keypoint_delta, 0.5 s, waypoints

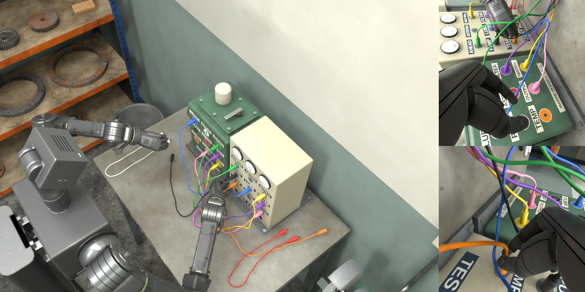R 17 1382 805, 67 52 52, -62 1 79, 0, tips 14 29 105, 14 44 106, 6 37 54, -9 35 49, -17 35 44. L -225 1278 941, 40 67 62, -84 0 55, 9, tips 12 -24 104, 13 -55 105, 5 -36 62, -8 -34 56, -18 -33 50. Base. Camera 1464, -1 81 59, 100 1 0

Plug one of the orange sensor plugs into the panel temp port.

R498500497501501501501501501t500511497i502490496m500500500r500500500l500500500 L501500501500501499500501499t500500500i500500500m500500500r500500500l500500500 B500500500
